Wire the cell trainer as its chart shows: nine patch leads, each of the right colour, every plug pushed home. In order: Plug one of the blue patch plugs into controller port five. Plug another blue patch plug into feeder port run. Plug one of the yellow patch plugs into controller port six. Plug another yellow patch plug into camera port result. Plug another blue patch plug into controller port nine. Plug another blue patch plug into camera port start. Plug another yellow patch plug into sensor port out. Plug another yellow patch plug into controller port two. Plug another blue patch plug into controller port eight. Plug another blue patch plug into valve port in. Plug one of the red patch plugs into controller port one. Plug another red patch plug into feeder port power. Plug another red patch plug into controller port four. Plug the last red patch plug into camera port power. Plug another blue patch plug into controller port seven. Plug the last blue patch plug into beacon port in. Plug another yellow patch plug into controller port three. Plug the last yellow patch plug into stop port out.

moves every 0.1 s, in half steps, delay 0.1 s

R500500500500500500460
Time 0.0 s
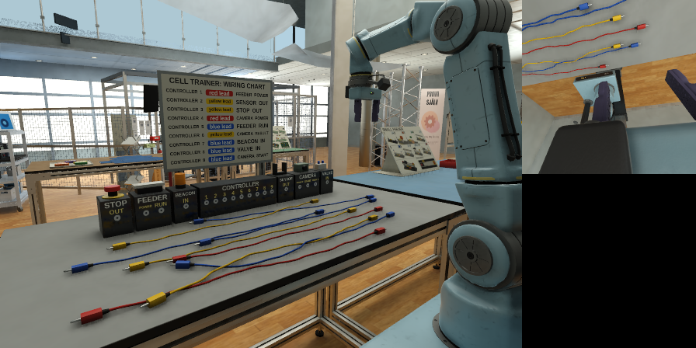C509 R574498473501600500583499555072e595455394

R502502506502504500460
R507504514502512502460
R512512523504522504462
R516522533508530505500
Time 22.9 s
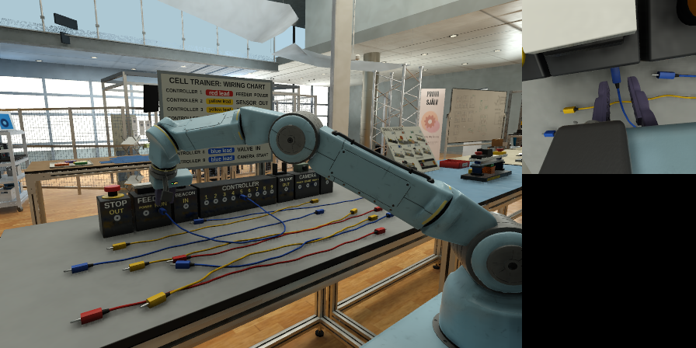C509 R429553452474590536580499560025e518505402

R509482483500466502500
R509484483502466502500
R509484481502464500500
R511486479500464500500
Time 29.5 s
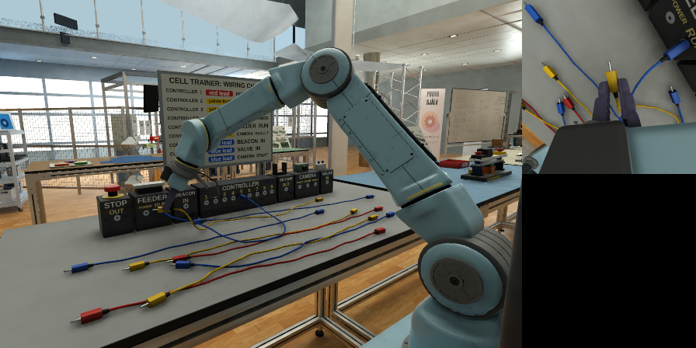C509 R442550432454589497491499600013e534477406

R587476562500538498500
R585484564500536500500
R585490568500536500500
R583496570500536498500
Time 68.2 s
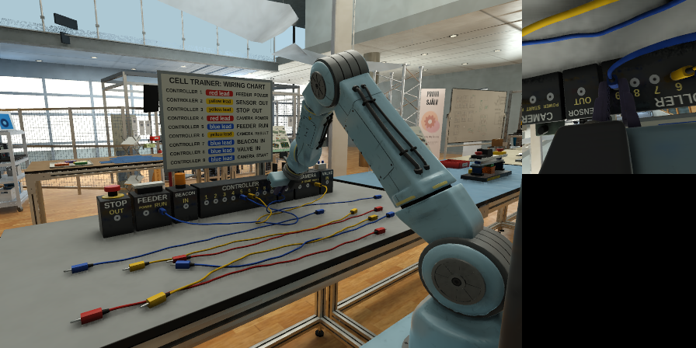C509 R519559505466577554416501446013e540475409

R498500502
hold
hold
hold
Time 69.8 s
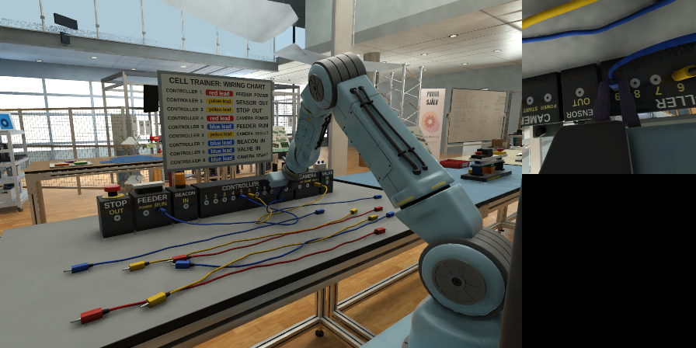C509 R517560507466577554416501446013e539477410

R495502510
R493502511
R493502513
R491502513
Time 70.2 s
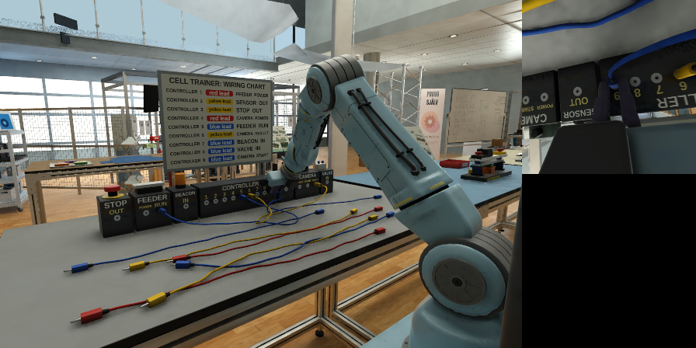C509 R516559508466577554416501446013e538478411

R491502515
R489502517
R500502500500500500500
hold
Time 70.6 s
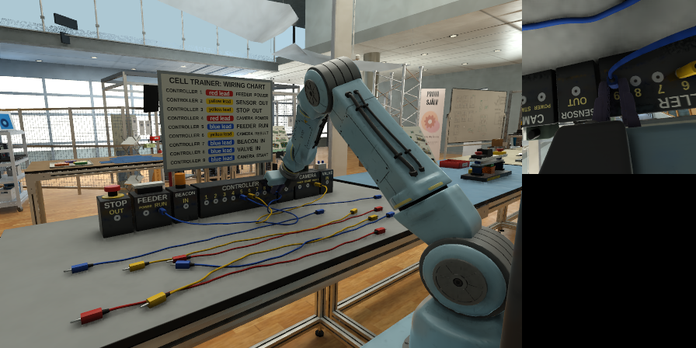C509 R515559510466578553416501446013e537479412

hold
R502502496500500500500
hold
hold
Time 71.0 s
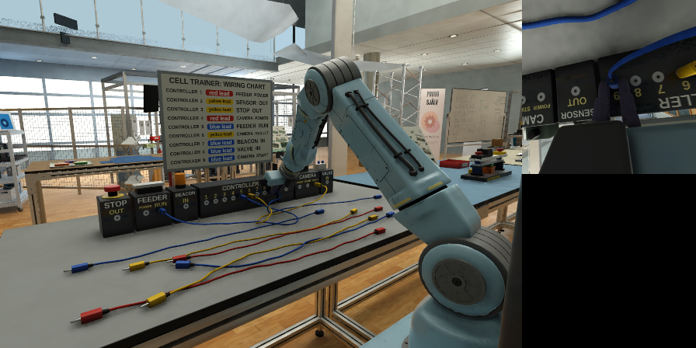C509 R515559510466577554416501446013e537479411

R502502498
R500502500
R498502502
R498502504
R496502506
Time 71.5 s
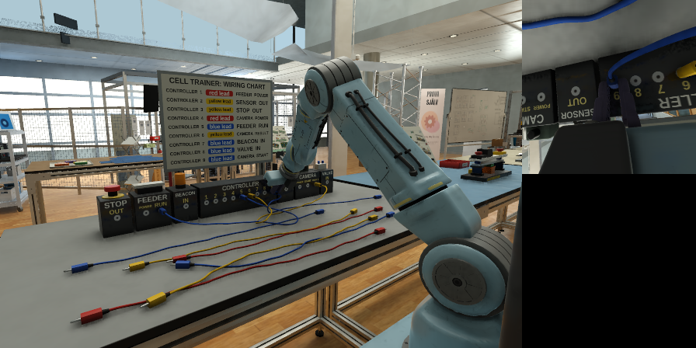C509 R515559510466577554416501446013e537479411

R495502508
R493502511
R491502515
R489502515
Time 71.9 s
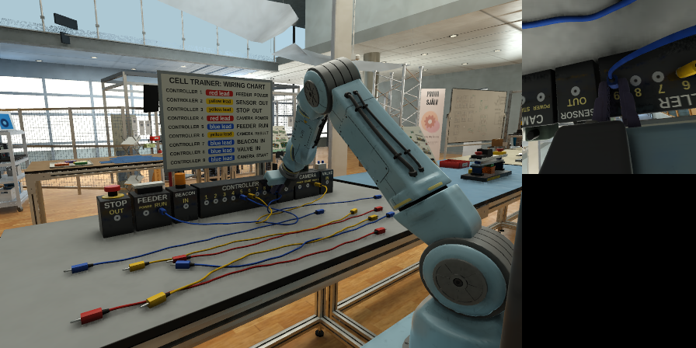C509 R515559510466578553416501445013e536480412

R498502502502500500500
hold
R498504502502500502500
hold
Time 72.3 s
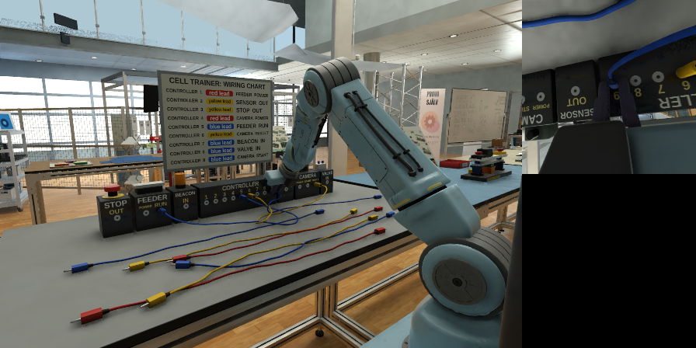C509 R515559510466578553416501445013e537479412

hold
hold
R500500500
hold
hold
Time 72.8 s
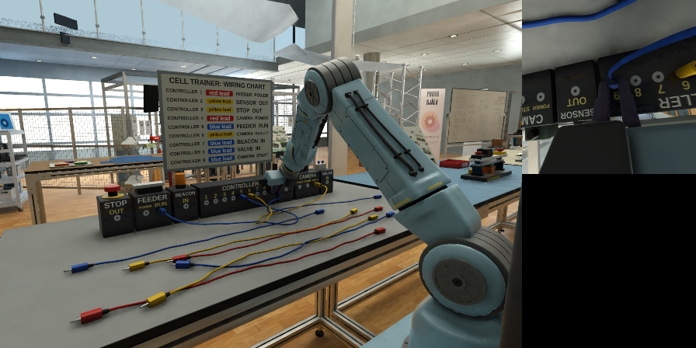C509 R515559510466578553416501445013e537479412

hold
R500500500500500500514
R500500500500500500508
hold
hold
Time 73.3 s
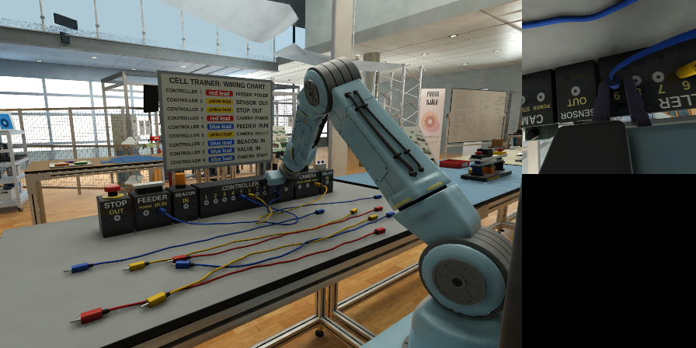C509 R515559510466578553416501445025e537479411

hold
R502496500
R504490500502500502500
R506478498
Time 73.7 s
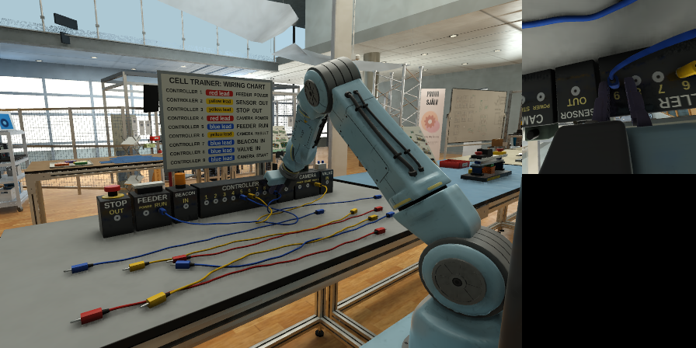C509 R515559510466578553416501445021e537479411

R508468497500500500504
R522466496496494496500
R540468497491486493500
R558476502487480491500
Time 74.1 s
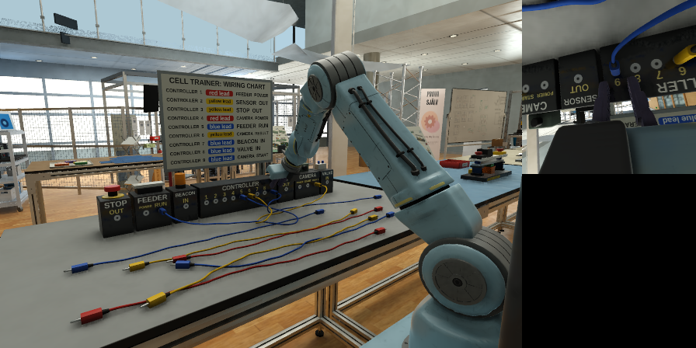C509 R518553509465578552417501444025e539477409

R565486507485474487500
R569492511483470483500
R567496511483470483500
R569498513485470483500
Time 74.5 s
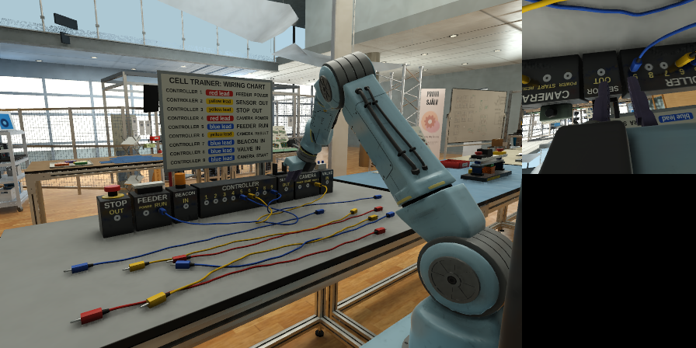C509 R532549510465586536430501429025e546477415

R571498515487470481500
R569500515487470481500
R569502515486470479500
R571502517488470479500
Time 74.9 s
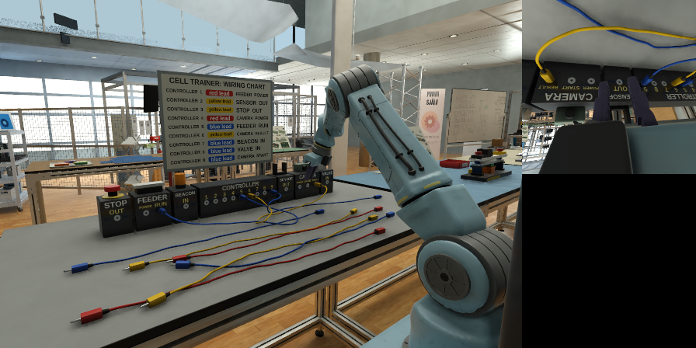C509 R547548513471594519448501414025e553482424

R569502515490470479500
R569504515492470478500
R569506517494470478500
R572506519496470478500
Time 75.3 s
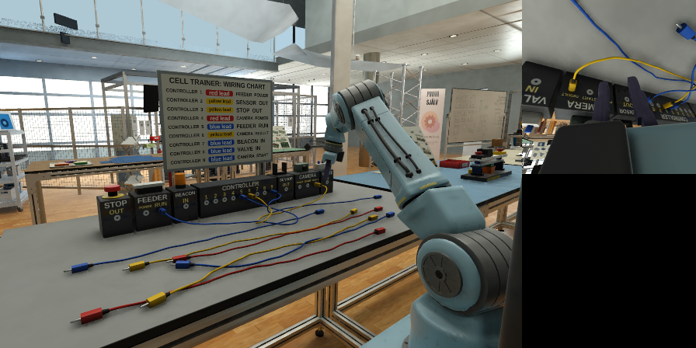C509 R563549516484599506470501405025e560489433

R572506519496472476500
R572506519496472476500
R570508521498470476500
R572510521500470476500
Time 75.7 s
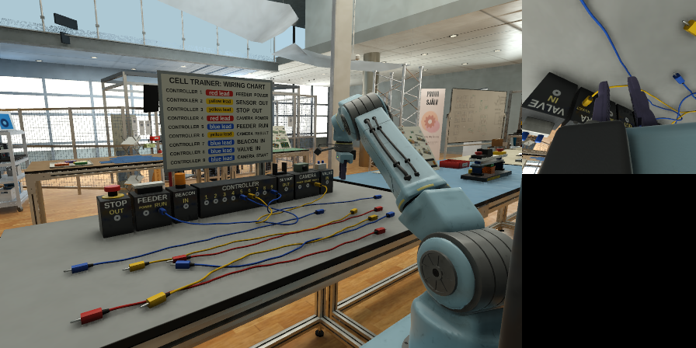C509 R579550520501600500492500400025e565496439

R570510521502470476500
R572512521504470476500
R570516521504470476500
R568520521506470477500
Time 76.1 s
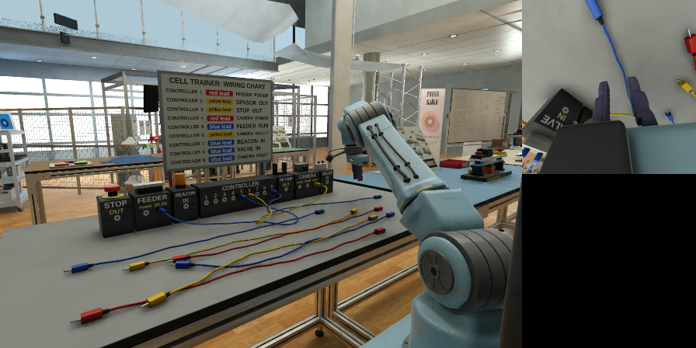C509 R594552525518598503515501401025e569500443

R566524521506470477500
R553524518508472477500
R539528515511472479500
R523524510509476483500
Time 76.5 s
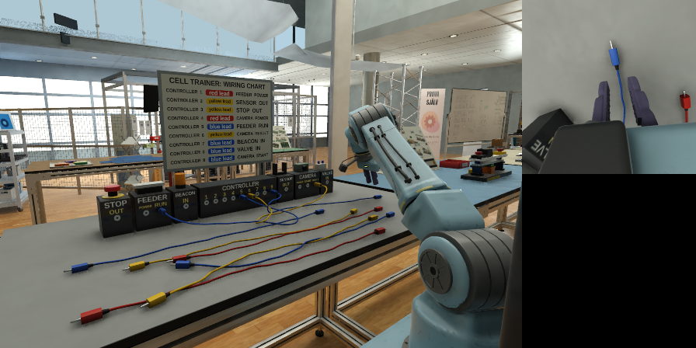C509 R608557529533593513538500407025e571501443

R511520507507484487500
R506516506506492494500
R510508501502498498500
R508504501
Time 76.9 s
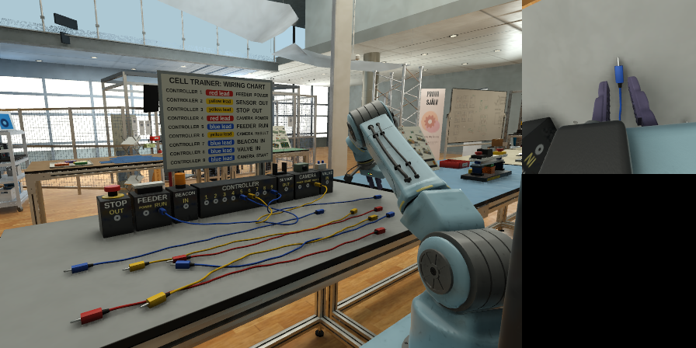C509 R612562531539589523550500413025e570499442

hold
hold
hold
R500510500500506500500
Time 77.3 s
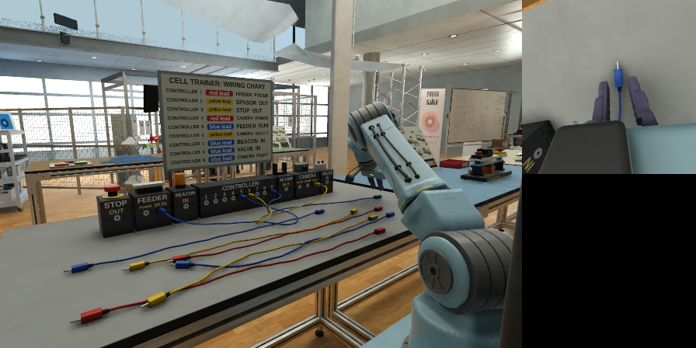C509 R613562531539589523550500413025e571500443

R500520498500510500500
R500530500500512500500
R500532500500512500500
R500528500500508500500
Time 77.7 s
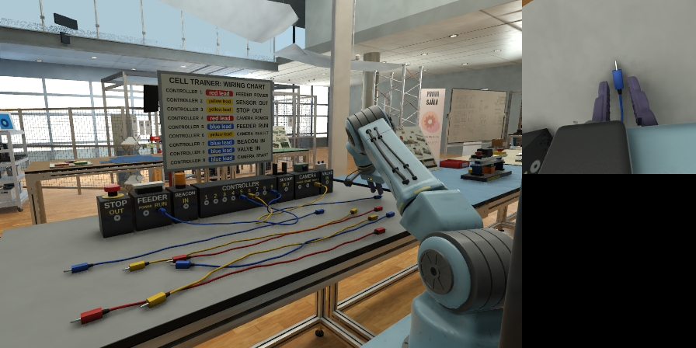C509 R613567531541589520543500410025e569502444

R500520498500504500475
R502510498
R500504498
R500500498
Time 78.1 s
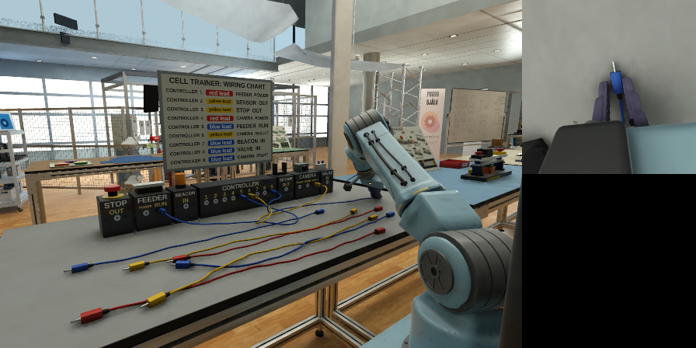C509 R613571531541589519541500409014e569505445

hold
hold
hold
hold
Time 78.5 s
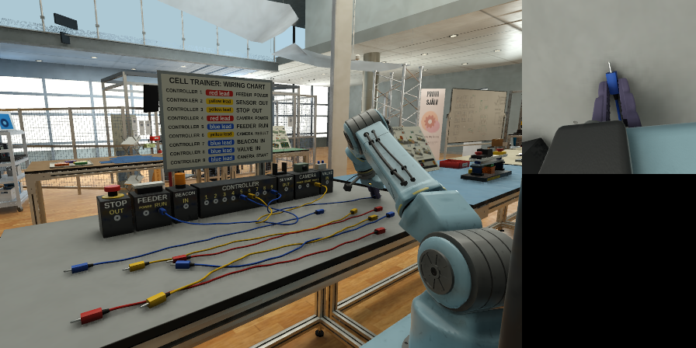C509 R613571530541589519541500409013e569504445

R498492500500490500500
R494482500500482500500
R490472497500474500500
R484464497500466500500
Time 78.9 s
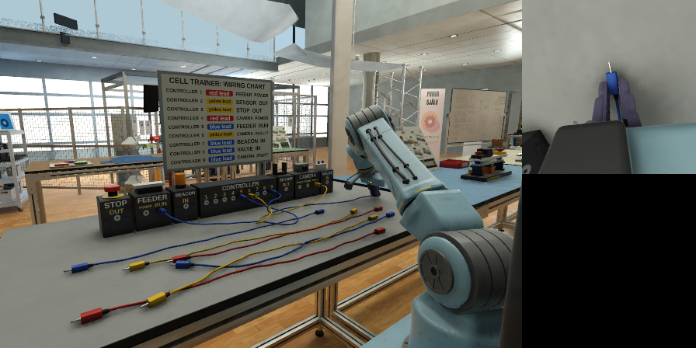C509 R612568530539589522549500413013e569502444

R476456496500462500500
R469450494500462500500
R461452493500464500500
R457456491500464500500
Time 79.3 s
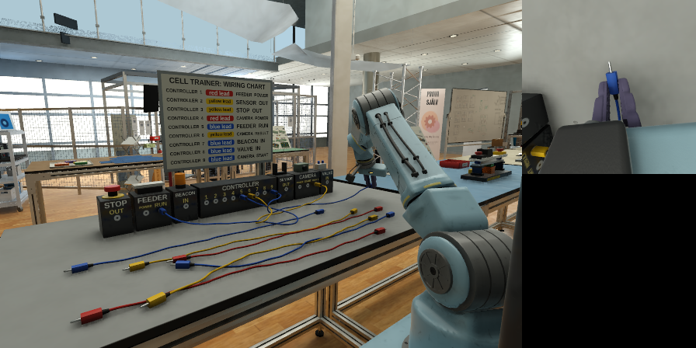C509 R607558529532589533572500430013e571492437

R453460491500462500500
R451462492500462500500
R447468492500464500500
R445474490500464500500
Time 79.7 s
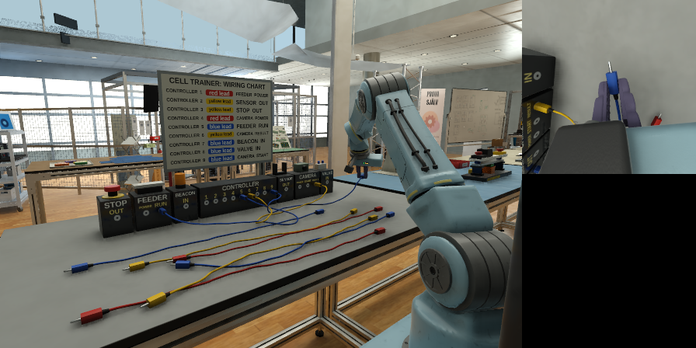C509 R596550528521589540589500454013e572484430

R443480488500462500500
R441486488500462500500
R437492491500462500500
R437498491500464500500
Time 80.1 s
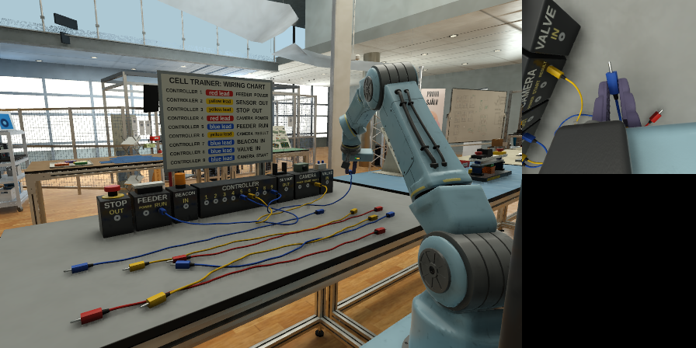C509 R583546525509589544598499481013e573478425

R437504491500464502500
R439514492500462502500
R441522494500462500500
R444526496500462500500
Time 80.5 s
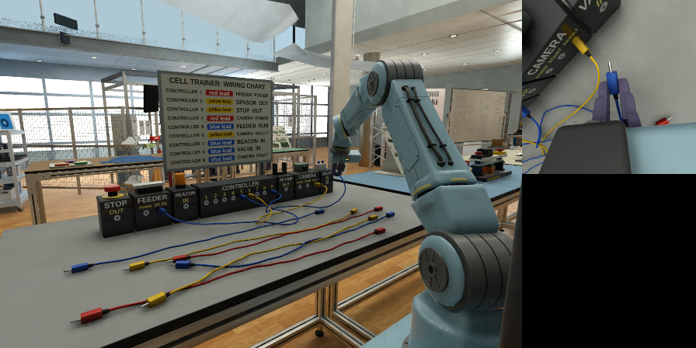C509 R569548524496589545599500510013e575477423

R448532500500464500500
R450536504500464500500
R458534507500464500500
R469530508502464500500
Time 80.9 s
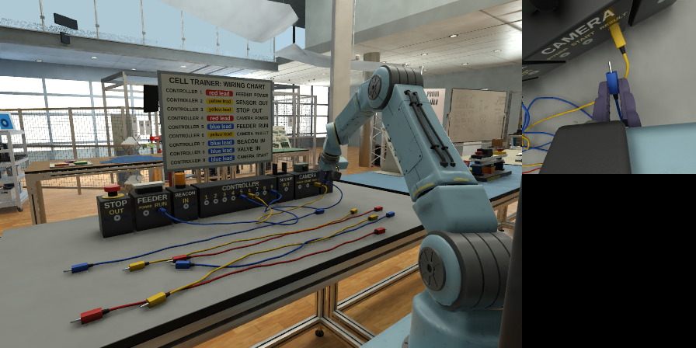C509 R557555524484589542593499537013e577480426

R481524509502470500500
R487516509500478502500
R491508511
R491502513500498500500
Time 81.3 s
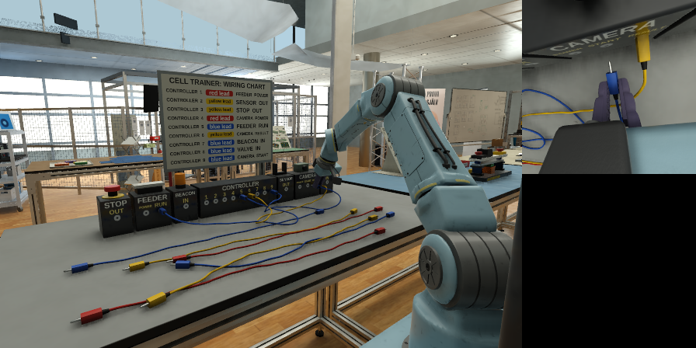C509 R553560526475589538583500555013e581485431

hold
hold
hold
hold
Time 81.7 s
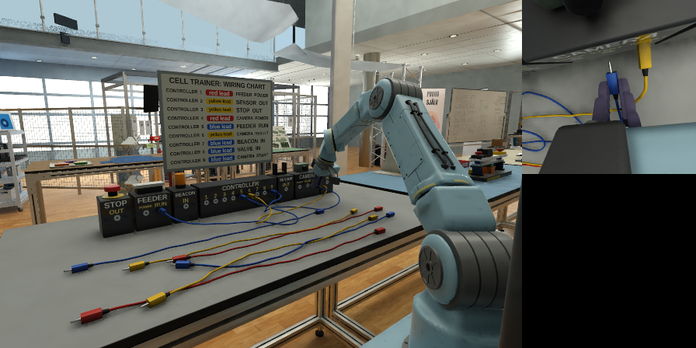C509 R552560527476589538583499555013e580486433

hold
R498502502498500498500
R498504504
R498504504496500498500
R500502504496500498500
R497502508
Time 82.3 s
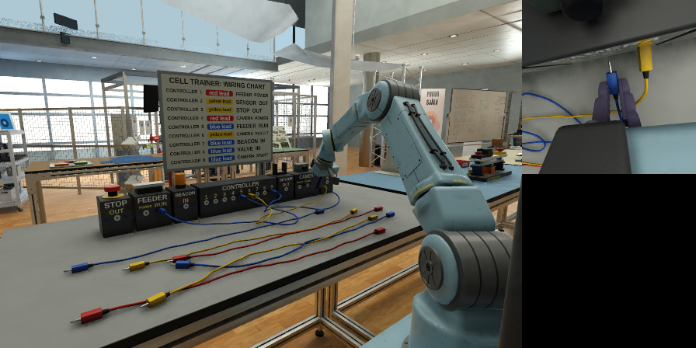C509 R552560528477590536583500555013e579487434

R495502508
R495500508
R495500508
R495500508
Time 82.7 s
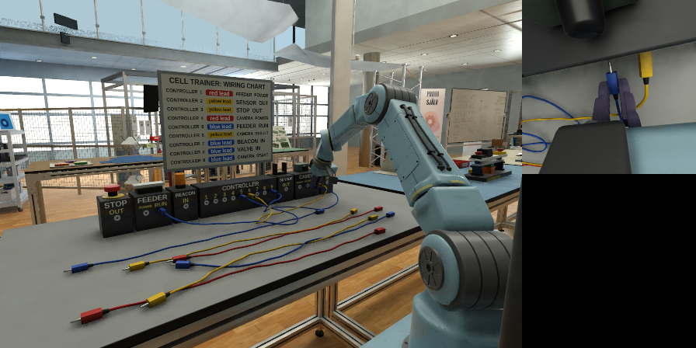C509 R551561530477591535583499555013e578489435

R495500508
R495500510
R495500510
R493500511
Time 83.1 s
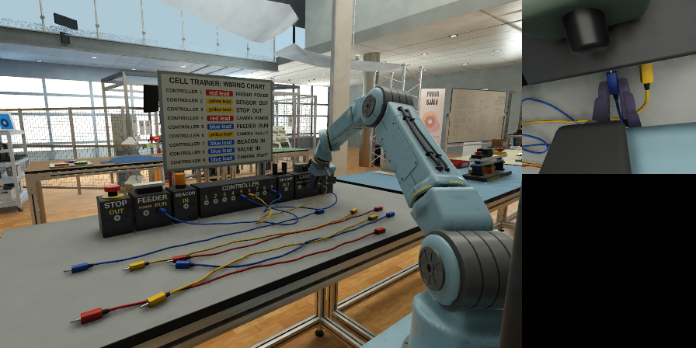C509 R550561531477591535583500556013e577491437

R493500513
R493500515
R491500515
R493500513502500500500
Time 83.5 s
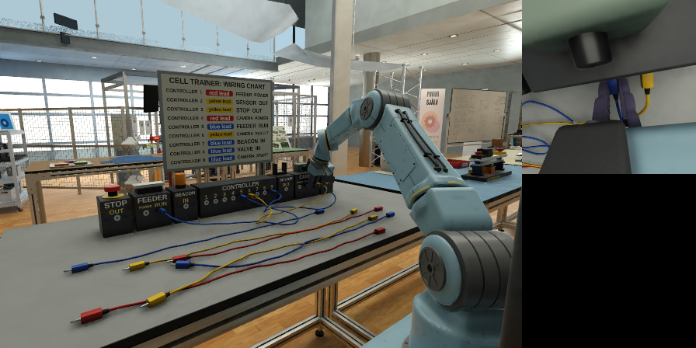C509 R549561532477591535583500555013e576492438

R500502502500500500500
R500500502502500500500
hold
hold
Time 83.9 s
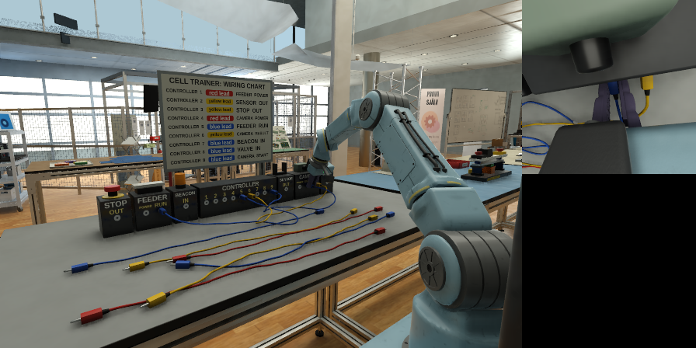C509 R549561533477591535583500556013e576492438

hold
hold
R498500502500500500514
R498500502502500500508
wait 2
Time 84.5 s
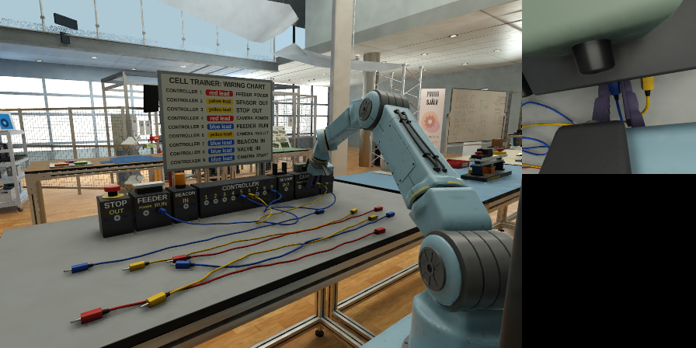C509 R549561533478591535583499556020e576492438

hold
R500496498
R500492494
R499482492
R501470492500500500504
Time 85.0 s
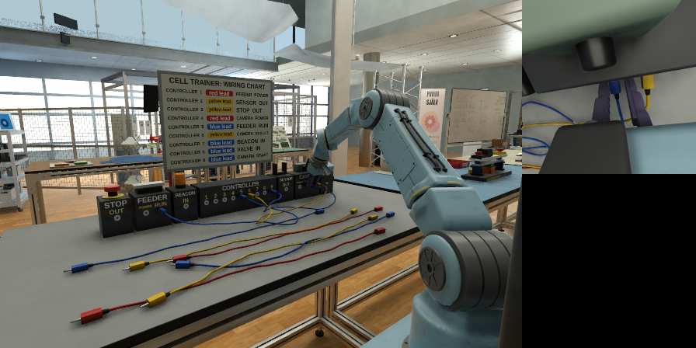C509 R549560532478591535583499555021e576491437

R509464485500504500500
R516464473500512500500
R521468460500524502500
R525476452500532502500
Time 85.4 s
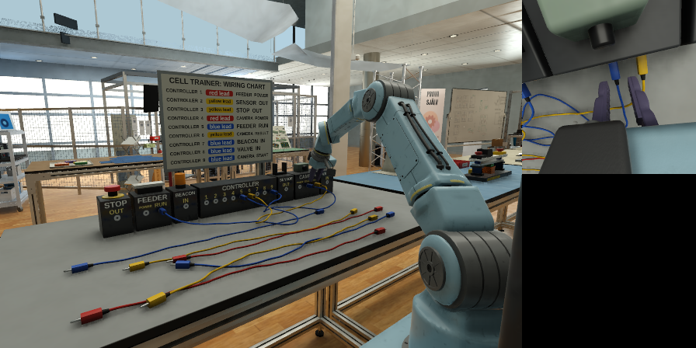C509 R551553529479591537586499552025e576486432

R526484448500534500500
R526490446500534500500
R526494446500536500500
R528498446500536500500
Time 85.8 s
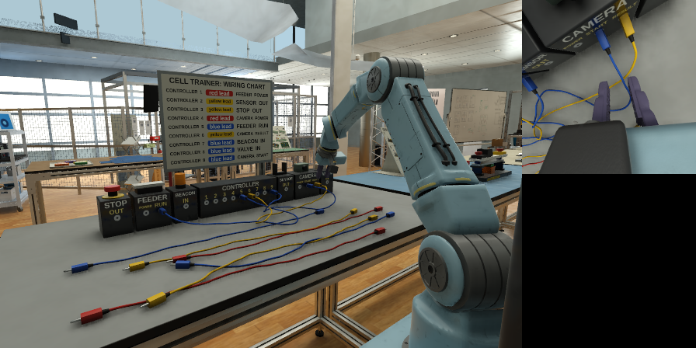C509 R556549517488590541596500529025e574475420

R528500444500536500500
R528504444500536500500
R526506444500536500500
R528508444500536500500
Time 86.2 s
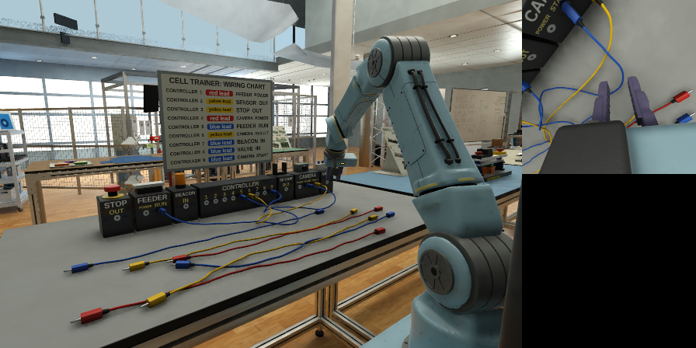C509 R562548507498590544600500505025e569467409

R528512446500536498500
R526516446500534498500
R524522448500536500500
R526528450500536500500
